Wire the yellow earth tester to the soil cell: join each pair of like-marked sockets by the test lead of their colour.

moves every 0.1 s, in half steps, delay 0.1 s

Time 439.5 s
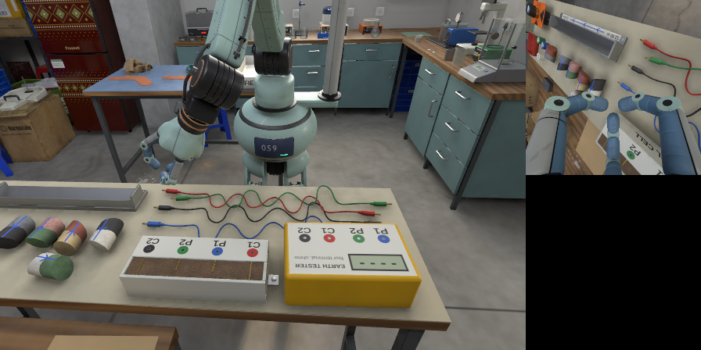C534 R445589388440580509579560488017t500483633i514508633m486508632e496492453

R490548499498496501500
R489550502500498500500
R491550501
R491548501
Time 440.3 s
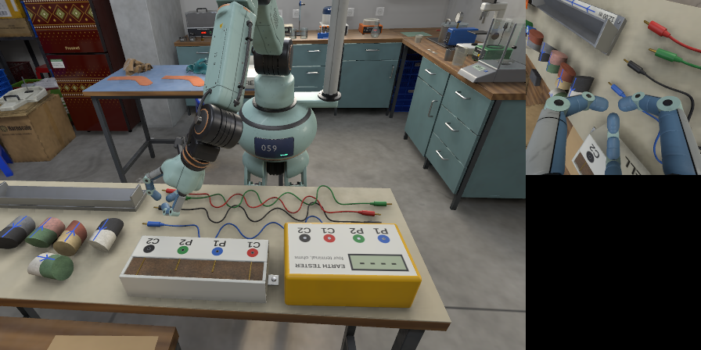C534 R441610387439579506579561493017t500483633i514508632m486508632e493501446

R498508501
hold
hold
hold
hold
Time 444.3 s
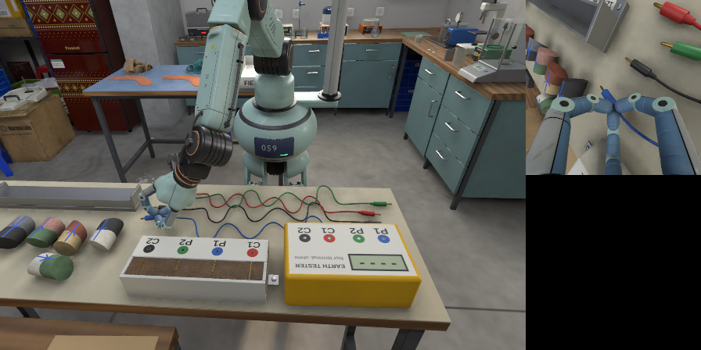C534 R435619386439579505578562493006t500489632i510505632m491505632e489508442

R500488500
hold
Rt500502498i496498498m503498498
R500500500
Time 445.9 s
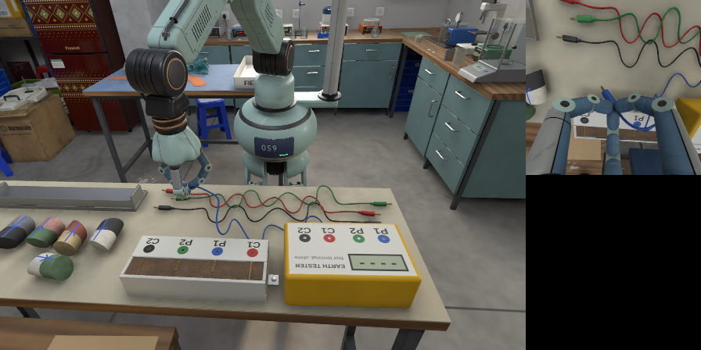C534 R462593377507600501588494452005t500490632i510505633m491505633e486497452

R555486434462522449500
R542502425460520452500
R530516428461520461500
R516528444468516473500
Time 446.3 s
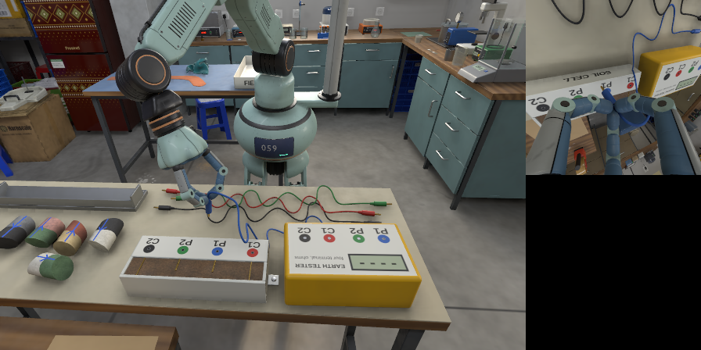C534 R474590362539588471570452447005t500490632i510505633m491505633e482498453

R508534464481510486500
R506532480491504494500
R503520491i496498497
R502510496t500501500i496499498m504498498
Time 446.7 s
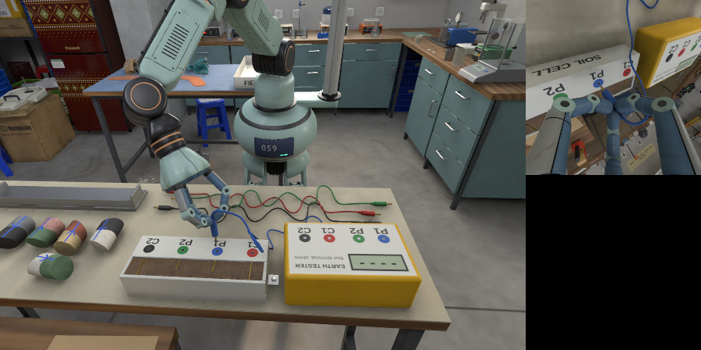C534 R477597355545579459561439450005t500490632i510505633m491505633e479503449

hold
hold
hold
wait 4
R498510497
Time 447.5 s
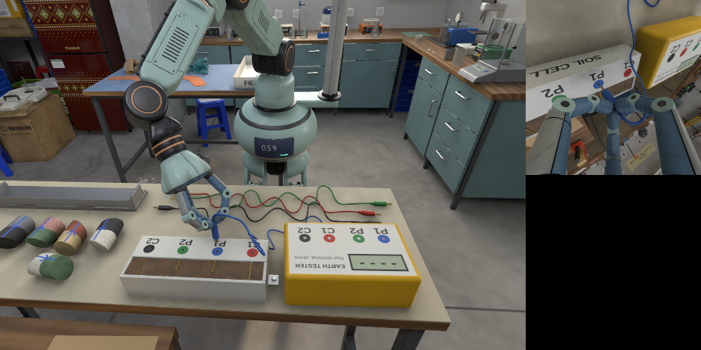C534 R477597355545579458561439450005t500490632i510505633m491505633e479503449

R497518492
R499516491
R502510492501500502500
R501506494
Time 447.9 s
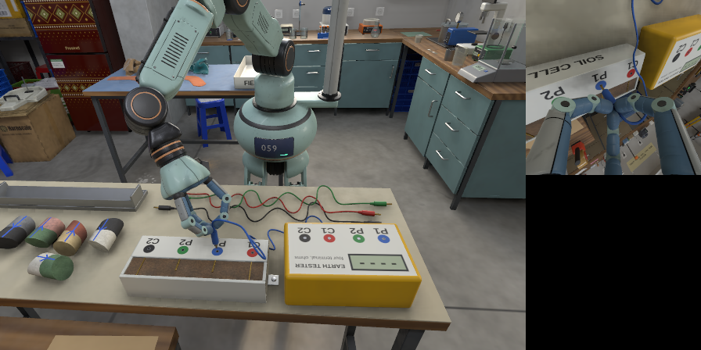C534 R477599353545579458561439450005t500490632i510505633m491505633e479505447

R502504496
R501506497
R499508498
hold
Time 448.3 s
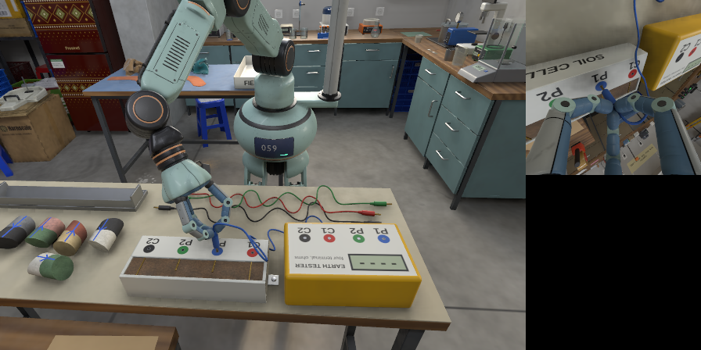C534 R477601352544580459562440450005t500490632i510505633m491505633e479507446

R500502500
hold
hold
R500510500
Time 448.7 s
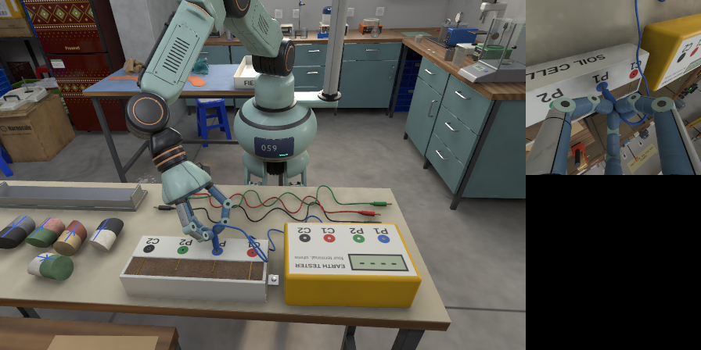C534 R477601352544580459562439450005t500490632i510505633m491505633e479507446

R501516502t500502499i496498497
R501520502m505498497
R500522500i495497497
R500522500i494497496m506497496
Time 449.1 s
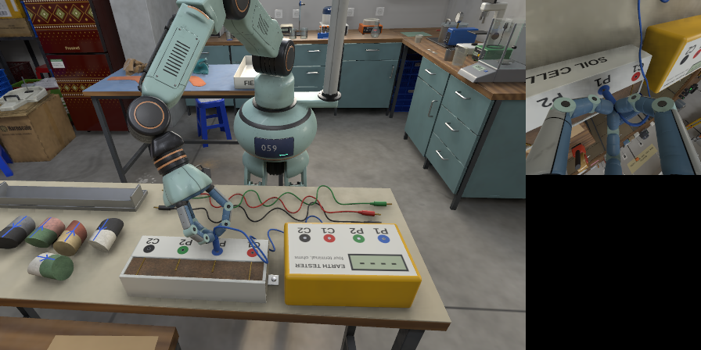C534 R477603352544579459562439450005t500491631i510506633m491505633e479508446

R502526499
Rt500501499
hold
hold
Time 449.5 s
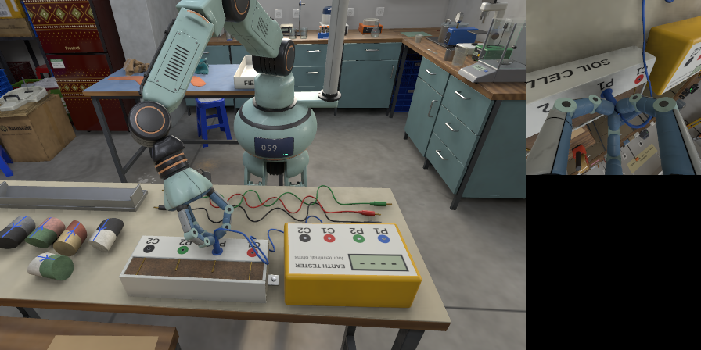C534 R477605352544579458562439450005t500492631i510507632m490507632e478509445

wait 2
R502512499
R502508499
R502502499
R502498499
R502496499
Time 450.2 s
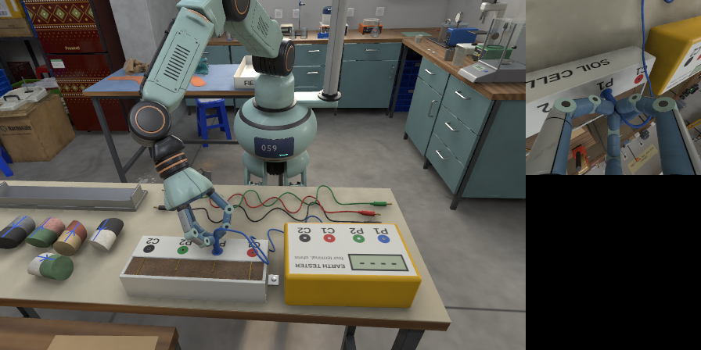C534 R477605352544580459562439450005t500492631i510506633m490506633e479509445

Ri495498497m505497497
R499496498t500501500i498500499m502500499
Rt500499500i501501500m499501500
R500498500t500497500i503502500m497503500
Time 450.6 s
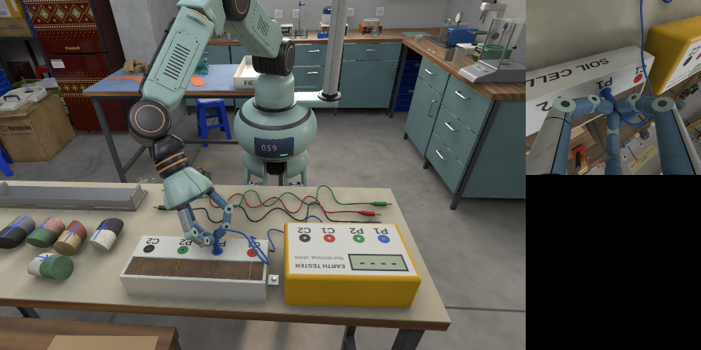C534 R477605352544580459562440450005t500491631i510505633m491505633e479508445

Rt500495500i505503500m495504500
Rt500492501i507504500m493504500
Rt500493501i504503500
hold
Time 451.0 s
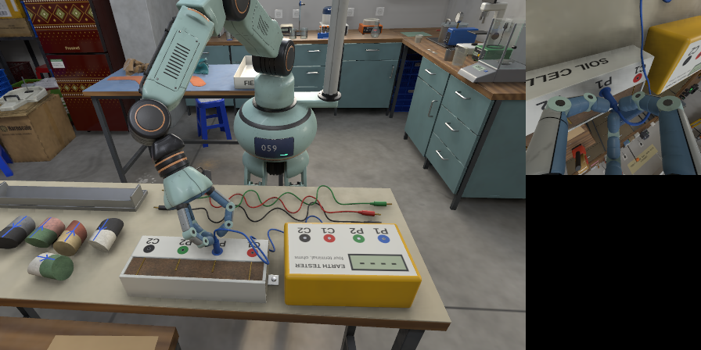C534 R477604352544580459562439450018t500484632i516509633m485509633e479508445

hold
hold
R498498501
R494488506t500499500
R485476514
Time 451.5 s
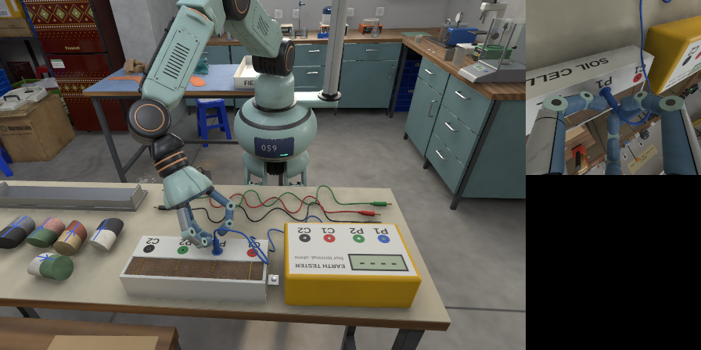C534 R476603353544580459562439450022t500481632i517510633m483510633e479507446

R476458530504498502500
R470444546510496505500
R473446565527492516500
R476454580542488528500
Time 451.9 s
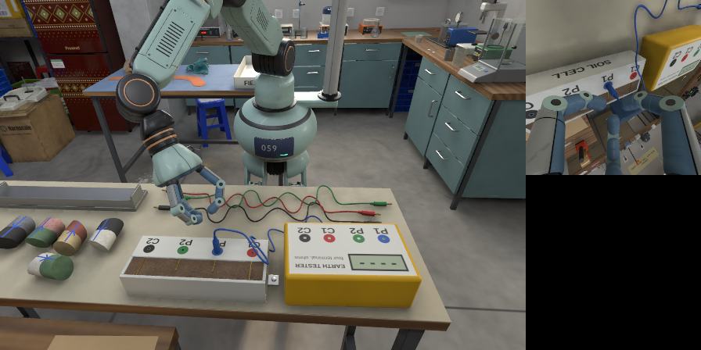C534 R471593363541585468567448447023t500481632i517510633m483510633e479500452

R480466590547484536500
R482480593547482543500
R482498597544478550500
R481514599540476555500m501500499
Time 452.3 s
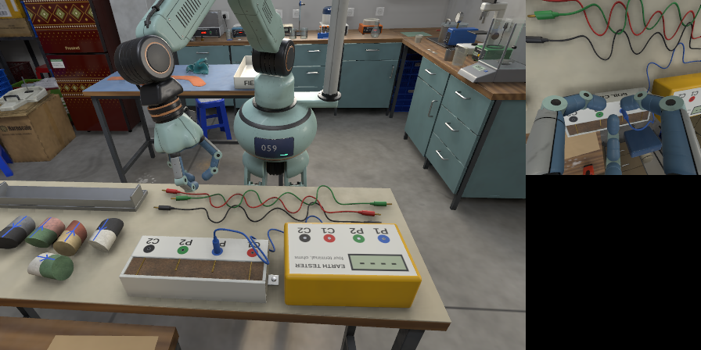C534 R466589381518598497582484445023t500481632i517510633m483510633e484494456

R480528594533472555500t500502499i497498498m504498498
R480538590529466555500t500503501i498498500m503499500
R480550582520462553500t500502500i497498499m502498499
R480560575512458552500t500501501i499500501m500500501
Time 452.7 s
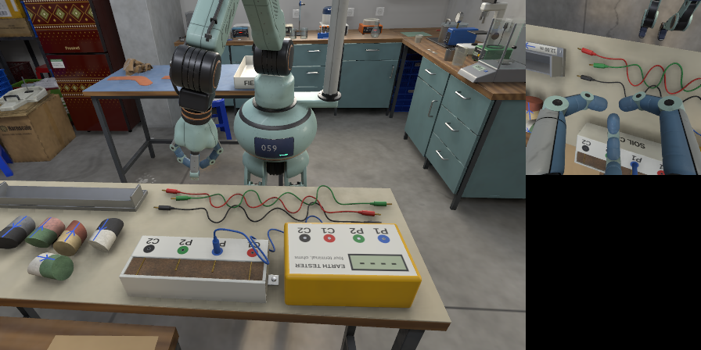C534 R460596402476595518589529465018t500483632i515508632m486509632e493488459

R481570555504452547500t500501499i497499499m503498499
R483574533500450540500t500501500i500500501m500500501
R490566514499460527500i501500500
R493552504498472516500
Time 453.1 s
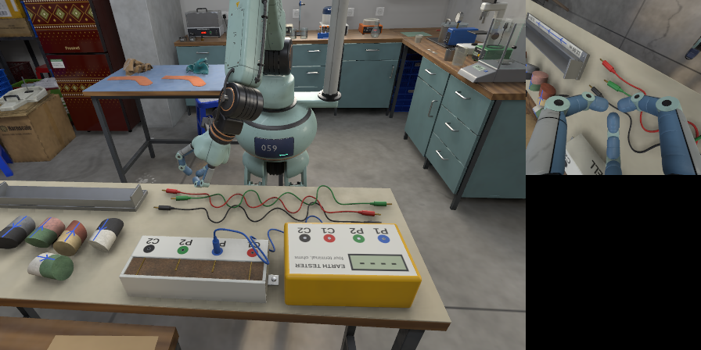C534 R454610412443582506581558495015t500484632i513508632m487508632e498487459

R497532502497486507500
R498518501
R500506500500498500500
R500502500
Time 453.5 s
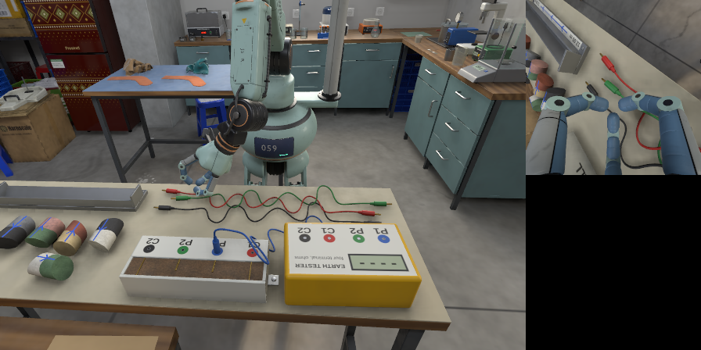C534 R453616412439579499579561501017t500484632i514508632m486508633e499491455

hold
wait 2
R494506502
R489514502
R483522504500498500500
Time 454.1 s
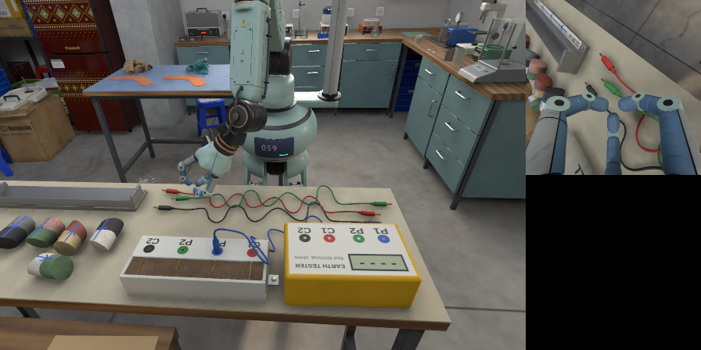C534 R452617412439579499579561502017t500484632i514508632m486508633e498492454

R478528503500496500500
R478532503
R481532503
R488522500
